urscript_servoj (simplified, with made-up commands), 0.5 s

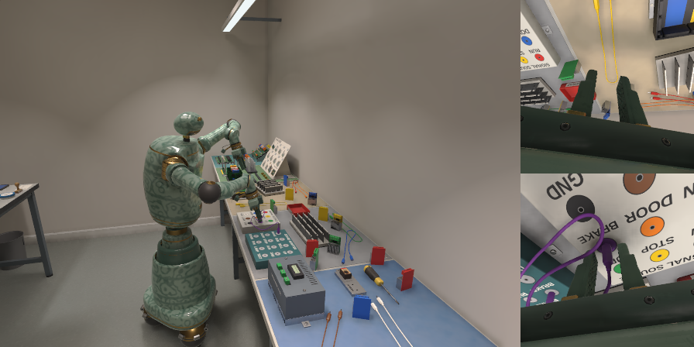R joints 93 50 -92 116 92 -93 96, 512 -209 63, 30 1 -95, -2 100 0, 27. L joints 133 42 -98 134 127 -97 111, 403 131 243, 31 -5 -95, 18 98 0, 26. Torso joints 254. Base. Camera 564 -1663 730, -3 96 -28, 100 3 -1
right: servoj([1.6151, 0.8756, -1.6115, 2.0329, 1.6070, -1.6153, 1.6754])
right: rq_move(192)
left: servoj([2.3148, 0.7368, -1.7028, 2.3418, 2.2233, -1.6984, 1.9355])
left: rq_move(194)
set_torso([0.254])
set_base([0.000, 0.000, 0.0000])

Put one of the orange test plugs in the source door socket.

right: servoj([1.8606, 0.9039, -1.5941, 2.0739, 1.9069, -1.7596, 1.7082])
left: servoj([2.3271, 0.7235, -1.7204, 2.3384, 2.2248, -1.6918, 1.9444])
set_base([0.000, 0.000, -0.0005])
